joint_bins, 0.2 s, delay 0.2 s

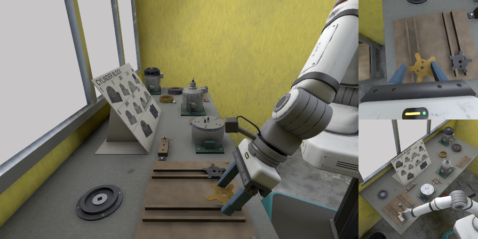R joints -69 41 89 -39 34 -103, 372 603 52, 46 20 -87, 39 -92 -1, 65. Torso joints 435. Base. Camera 321 922 369, 42 -81 -40, -89 -45 -1

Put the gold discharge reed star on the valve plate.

140 119 132 134 150 158 137 128 128 128 128
